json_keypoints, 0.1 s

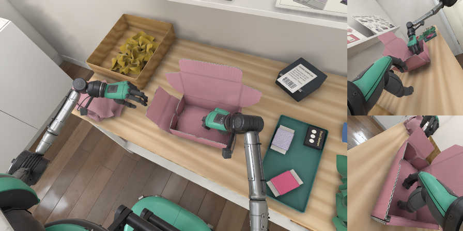R 556 -81 18, 15 1 -99, 6 100 2, 44, tips 15 16 124, 23 77 125, 6 74 124, -10 40 61, -21 39 55. L 511 228 88, 19 -46 -86, -32 80 -50, 52, tips 15 -12 125, 24 -79 126, 6 -79 125, -10 -40 66, -21 -39 60. Base. Camera 273 -211 776, 31 36 -88, 46 -87 -19
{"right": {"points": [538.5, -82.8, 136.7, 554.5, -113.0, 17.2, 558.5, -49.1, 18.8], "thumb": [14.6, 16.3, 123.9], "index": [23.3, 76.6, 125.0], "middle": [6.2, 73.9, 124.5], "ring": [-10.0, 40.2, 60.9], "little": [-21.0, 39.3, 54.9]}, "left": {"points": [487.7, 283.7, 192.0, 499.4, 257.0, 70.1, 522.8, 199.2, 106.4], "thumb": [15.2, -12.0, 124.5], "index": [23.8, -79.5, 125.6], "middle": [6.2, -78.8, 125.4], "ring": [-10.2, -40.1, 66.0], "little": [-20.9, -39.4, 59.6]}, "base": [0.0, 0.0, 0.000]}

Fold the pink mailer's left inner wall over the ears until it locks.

{"right": {"points": [539.0, -83.9, 122.8, 554.5, -106.8, 3.4, 557.4, -57.2, 4.7], "thumb": [15.6, 19.8, 123.8], "index": [23.4, 75.0, 124.9], "middle": [6.2, 75.8, 124.6], "ring": [-10.2, 40.4, 60.9], "little": [-20.9, 40.3, 54.8]}, "left": {"points": [490.0, 281.6, 183.5, 502.1, 253.1, 62.8, 524.1, 199.2, 96.4], "thumb": [15.2, -14.7, 124.5], "index": [23.8, -77.8, 125.6], "middle": [6.2, -77.4, 125.3], "ring": [-10.4, -40.1, 65.9], "little": [-21.3, -39.3, 60.0]}}
